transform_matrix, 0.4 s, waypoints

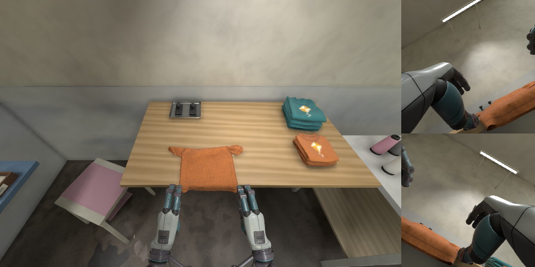R 414 -159 48, 94 11 -31, 31 5 95, 65, tips 21 15 153, 30 100 154, 6 100 154. L 413 91 53, 93 -10 -35, -35 3 -94, 65, tips 22 -15 153, 30 -100 154, 6 -100 155. Base. Head 0 48. Camera 189 0 672, 67 0 -74, 0 -100 0
right matrix: -0.121 0.310 0.943 0.414 0.993 0.046 0.112 -0.159 -0.008 0.950 -0.313 0.048; gripper: 0.065; thumb: 0.021 0.015 0.153; index: 0.030 0.100 0.154; middle: 0.006 0.100 0.154
left matrix: -0.102 -0.352 0.930 0.413 -0.995 0.029 -0.098 0.091 0.008 -0.936 -0.353 0.053; gripper: 0.065; thumb: 0.022 -0.015 0.153; index: 0.030 -0.100 0.154; middle: 0.006 -0.100 0.155
base: 0.000 0.000 0.000
head: 0.000 0.837

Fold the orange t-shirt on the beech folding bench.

right matrix: -0.139 0.171 0.976 0.405 0.990 0.034 0.135 -0.149 -0.011 0.985 -0.174 -0.010; thumb: 0.021 0.016 0.153; index: 0.030 0.101 0.155; middle: 0.006 0.100 0.155
left matrix: -0.137 -0.178 0.974 0.404 -0.991 0.017 -0.136 0.079 0.007 -0.984 -0.178 -0.005; thumb: 0.022 -0.015 0.154
